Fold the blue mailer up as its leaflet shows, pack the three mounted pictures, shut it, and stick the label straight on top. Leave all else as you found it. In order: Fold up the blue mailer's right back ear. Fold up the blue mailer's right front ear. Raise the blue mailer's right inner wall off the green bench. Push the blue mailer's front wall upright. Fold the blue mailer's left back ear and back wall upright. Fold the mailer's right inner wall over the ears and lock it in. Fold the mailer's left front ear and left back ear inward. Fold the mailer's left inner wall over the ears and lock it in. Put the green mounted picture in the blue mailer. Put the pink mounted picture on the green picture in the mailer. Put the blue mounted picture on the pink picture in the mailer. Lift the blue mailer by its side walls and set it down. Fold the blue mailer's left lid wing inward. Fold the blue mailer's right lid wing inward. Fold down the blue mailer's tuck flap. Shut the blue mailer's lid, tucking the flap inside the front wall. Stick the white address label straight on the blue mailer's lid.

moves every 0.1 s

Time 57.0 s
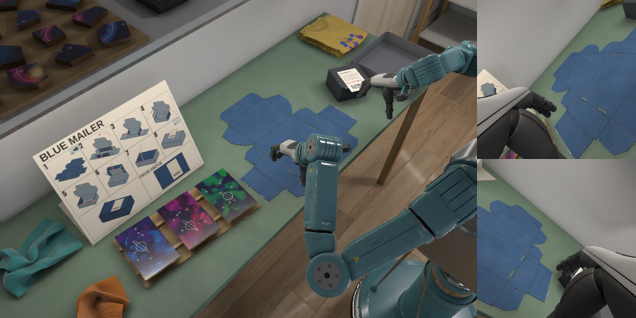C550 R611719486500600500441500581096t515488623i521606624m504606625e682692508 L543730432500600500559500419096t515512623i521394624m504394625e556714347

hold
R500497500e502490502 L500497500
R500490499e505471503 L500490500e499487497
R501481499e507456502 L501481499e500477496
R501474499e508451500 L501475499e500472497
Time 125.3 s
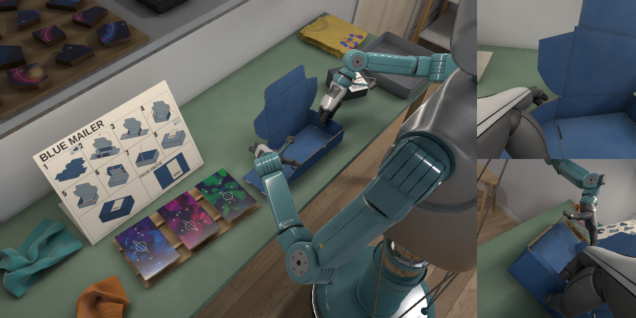C550 R581753501494600494428492431000t516541623i516561624m507545563e669707514 L539751461562566543571474435096t514536606i521370607m504370608e548718355

R502499503492500509500
hold
R500500500499500501500
hold
hold
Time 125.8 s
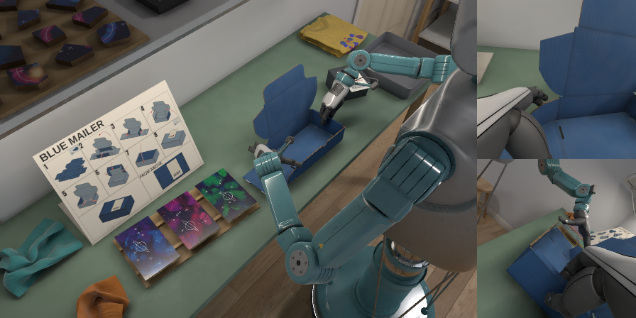C550 R582753501488599489428484432000t515541623i516561624m507545563e672708513 L539751462562566543571475435096t515537606i521370607m504370608e548718355

R500502500t501507498i501492498
R500504500t501508497i501491497
R500506500
R500506500t501508497i501491497
R500507500
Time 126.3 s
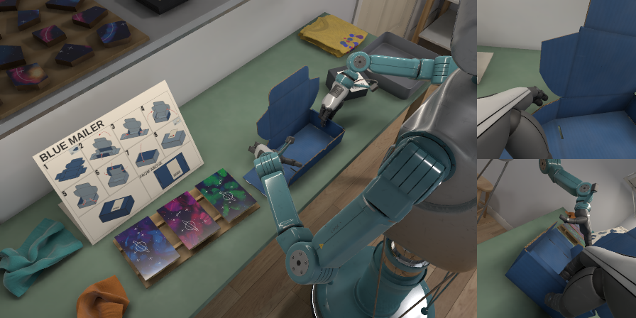C550 R581755502488599489429484432000t515541623i516560624m507546563e672708512 L539751461562566543571475435096t515537606i521370607m504370608e548718355

R500508500
R501508500t502509497
R501511500
R501512500
R501514500
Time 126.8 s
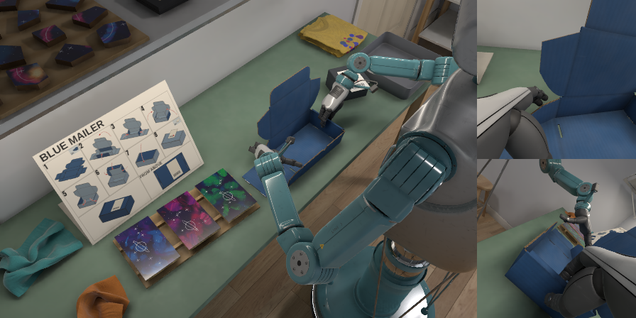C550 R581755501486599490429483432000t515540623i516560624m507546562e672708512 L540751461562566543571475435096t515537606i521370607m504370608e548718355

R501515500
R501516500
R502518500
R502519500
R502520500
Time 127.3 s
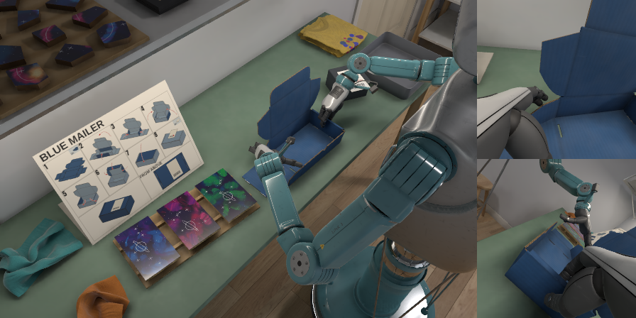C550 R581755501486598490429483432000t515540623i516559624m507546561e672709512 L540751461562566543571475435096t515537606i521370607m504370608e548718355

R502522500
R499501501500500500500
hold
R498502501
hold
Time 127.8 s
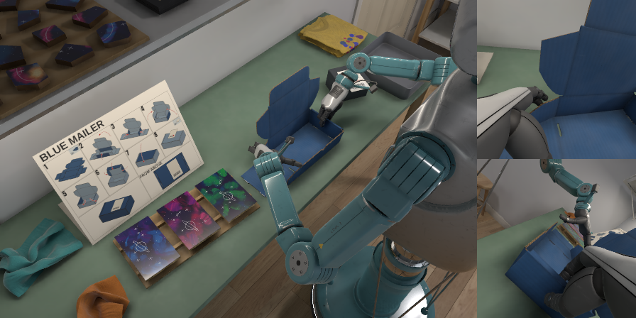C550 R581755502485598491429483432000t516540623i516560624m507546562e672709512 L539751461562566543571475435096t515537606i521370607m504370608e548718355

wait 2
L500501500
R501504500t500508498i501494498
R501506500t500506498i501495498
R501509500i500496499
R501511500t500505498
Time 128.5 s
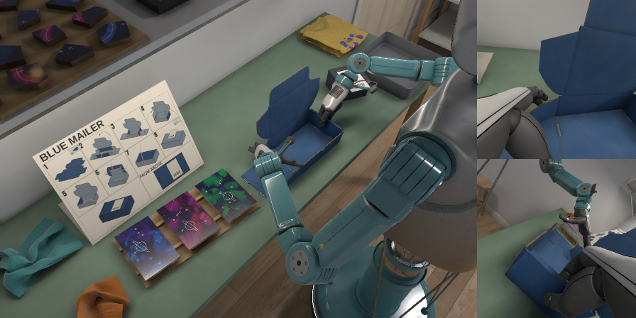C550 R580755502484598490429482432000t515540623i516560624m507546562e672709512 L540751461562566543571475435096t515537606i521370607m504370608e548718355

R501513500t500505499i500497499
R501515500
R501517500t500505499
R502519500i500498500
R502521501i500499500
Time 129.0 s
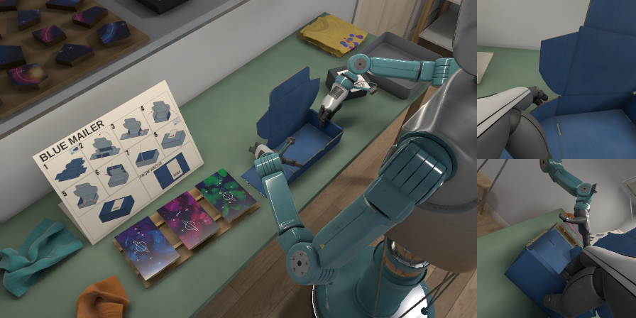C550 R580756502483598491430481432000t515538624i516559624m507546561e672709511 L540751461562566543571475435096t515537606i521370607m504370608e548718355

R503522501
R503524501t500506498m499498503
R503525501
R499501502500500500500
R499501502
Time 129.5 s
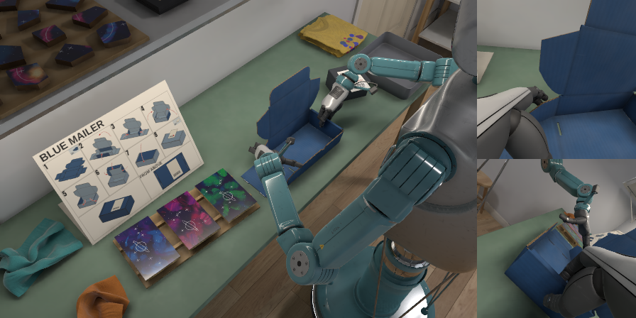C550 R580755502482598492430481431000t516538624i516560624m506545563e672709511 L539751461562566543571474435096t515537606i521370607m504370608e548718355

Ri500498499 L499500501
hold
R500503499
hold
L499502498501500502500
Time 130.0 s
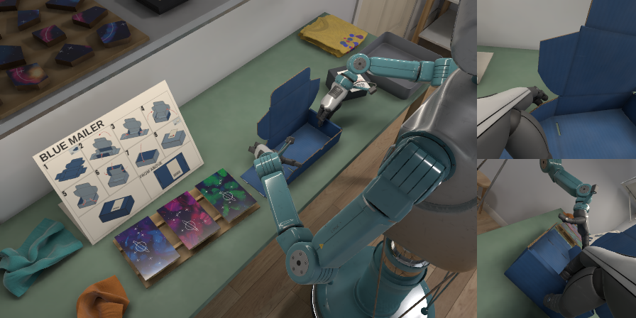C550 R579755502482598491430481432000t515538624i516560624m506545563e672709511 L539751461562566543572475435096t515537606i521370607m504370608e548718355

R501504500 L497503494503499507500
R501506500 L496504492504499511500
R501507500 L496506493505499512500
L496508494505500511500
L496509494504500510500
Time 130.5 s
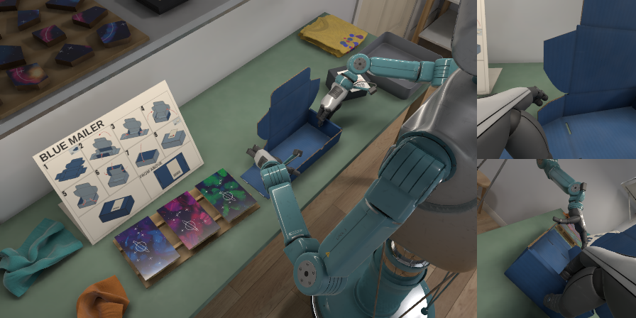C550 R579755502481598491430480432000t515538624i516560624m506545563e672709511 L537754458548572549575494434096t517537606i521370607m504370608e552718349

R501507500 L497508496503500508500t498499500
L499506498502500505500
Lt495499500
Lt494499500
Lt493499500
Lt495494505i500505504m500505504
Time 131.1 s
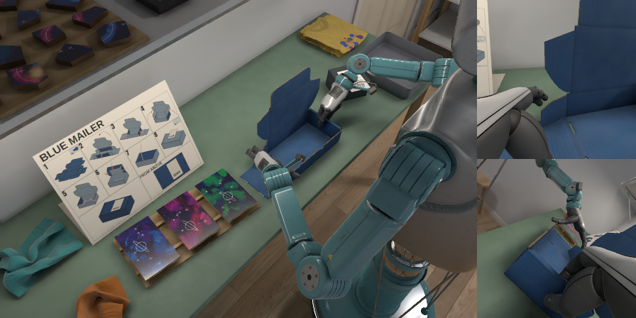C550 R579755502481598491430480432000t515538624i516560624m506545563e672709511 L536755457545574550575499434096t519537605i521371607m504370608e553718347

L500505502500500501500t496488510i500510509m500511509
L501505502500500502500t496487510i500512509m500512509
L502505502500500502500t496497504i500512509m500512509
L502506503499500502500t496503496i500513508m500511508
L503506504i500512507m500511507
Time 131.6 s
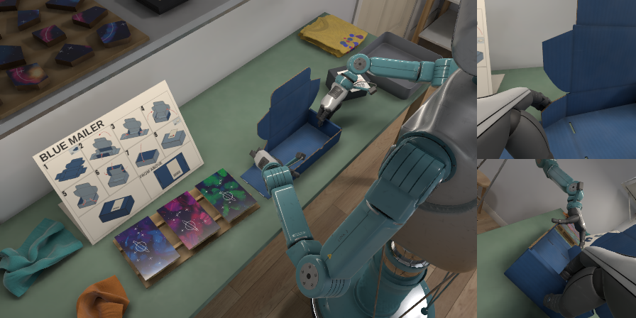C550 R579755502481598491430480432000t515538624i516560624m506545563e672709511 L536755457544576549575499434096t519536607i521388621m504387622e553719347

L503505503500499502500i500501500m500512504
L503504502499499503500t496499500i500495497m500513502
L503504502498499503500m500511501
L503503503t497498502i500501501m500500501
L503503503499500502500t498496504i500506503m500499501
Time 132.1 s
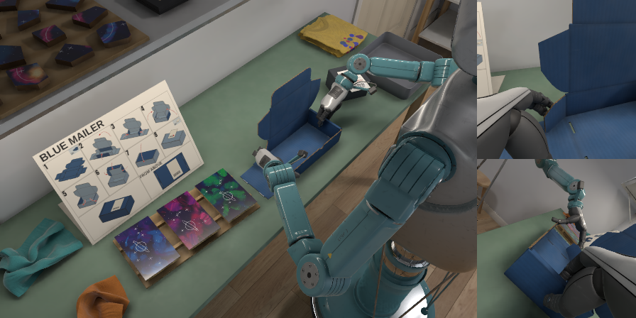C550 R579755502481598491430480432000t515538624i516560624m506545563e672709511 L537754457542578546575499434096t516537605i521387620m504399626e554719348

L503503504t499494505i500508503
L503504504500499502500m500502500
L504504504499499502500t499496502i500501500
L505505504499499502500t500497502m500501500
hold
